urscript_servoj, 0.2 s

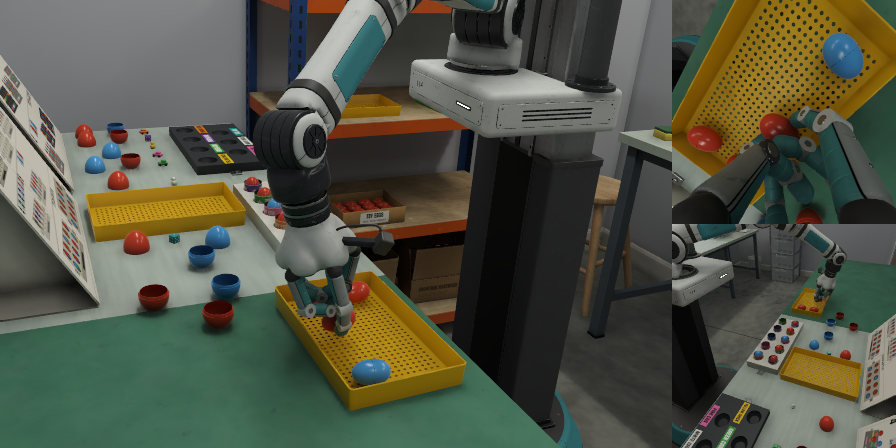R joints -41 68 56 12 66 46, 527 478 44, -24 5 -97, 95 -18 -25, 20, tips 0 29 98, 22 -6 148, 5 -12 114, -6 -11 115, -22 -6 148. Torso joints 714. Camera 815 1249 527, -32 -86 -39, -94 33 5
servoj([-0.7221, 1.1793, 0.9724, 0.2172, 1.1502, 0.8050])
rq_move(223)
set_thumb([0.000, 0.029, 0.098])
set_index([0.022, -0.006, 0.148])
set_middle([0.005, -0.012, 0.114])
set_ring([-0.006, -0.011, 0.115])
set_little([-0.022, -0.006, 0.148])
set_torso([0.714])

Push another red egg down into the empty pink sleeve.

servoj([-0.7121, 1.0652, 1.1138, 0.1792, 1.1218, 0.8536])
rq_move(219)
set_thumb([0.000, 0.028, 0.100])
set_index([0.005, -0.005, 0.140])
set_middle([-0.008, -0.013, 0.102])
set_ring([0.008, -0.013, 0.103])
set_little([-0.004, -0.004, 0.139])
